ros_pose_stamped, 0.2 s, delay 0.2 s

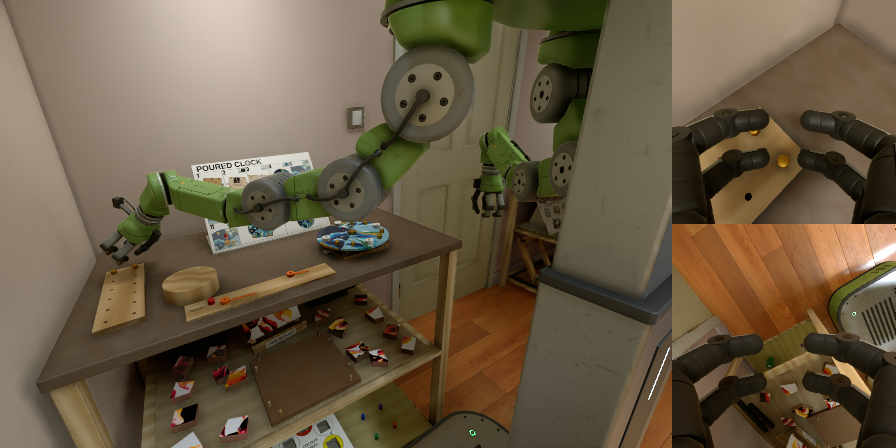R 369 -414 849, 0 0 -100, -86 51 0, 30, tips 18 -23 131, 18 23 131, -18 23 131, -18 -23 131. L 691 660 896, 50 52 -69, 72 -70 0, 23, tips 18 19 131, 18 -19 130, -18 -19 130, -18 20 130. Base. Camera -230 537 1211, 81 -47 -34, -51 -86 -5
right_pose: {position: {x: 0.3686, y: -0.4144, z: 0.8485}, orientation: {x: -0.496, y: 0.868, z: -0.001, w: 0.002}}
right_gripper: {position: 0.0299}
right_thumb: {thumb_x: 0.0184, thumb_y: -0.0228, thumb_z: 0.1307}
right_index: {index_x: 0.0184, index_y: 0.0230, index_z: 0.1305}
right_middle: {middle_x: -0.0184, middle_y: 0.0229, middle_z: 0.1305}
right_ring: {ring_x: -0.0184, ring_y: -0.0228, ring_z: 0.1307}
left_pose: {position: {x: 0.6912, y: 0.6600, z: 0.8958}, orientation: {x: -0.847, y: -0.359, z: -0.360, w: 0.151}}
left_gripper: {position: 0.0226}
left_thumb: {thumb_x: 0.0183, thumb_y: 0.0195, thumb_z: 0.1305}
left_index: {index_x: 0.0184, index_y: -0.0192, index_z: 0.1304}
left_middle: {middle_x: -0.0184, middle_y: -0.0193, middle_z: 0.1303}
left_ring: {ring_x: -0.0184, ring_y: 0.0195, ring_z: 0.1301}
base: {forward: 0.0000, left: 0.0000, turn_left: 0.000}

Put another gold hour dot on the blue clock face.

right_pose: {position: {x: 0.3687, y: -0.4142, z: 0.8486}, orientation: {x: -0.496, y: 0.868, z: 0.000, w: 0.001}}
right_index: {index_x: 0.0184, index_y: 0.0231, index_z: 0.1302}
right_middle: {middle_x: -0.0184, middle_y: 0.0230, middle_z: 0.1303}
right_ring: {ring_x: -0.0184, ring_y: -0.0223, ring_z: 0.1309}
left_pose: {position: {x: 0.6914, y: 0.6583, z: 0.8961}, orientation: {x: -0.847, y: -0.359, z: -0.361, w: 0.152}}
left_gripper: {position: 0.0227}
left_thumb: {thumb_x: 0.0183, thumb_y: 0.0195, thumb_z: 0.1310}
left_index: {index_x: 0.0184, index_y: -0.0195, index_z: 0.1308}
left_middle: {middle_x: -0.0184, middle_y: -0.0188, middle_z: 0.1298}
left_ring: {ring_x: -0.0184, ring_y: 0.0198, ring_z: 0.1302}
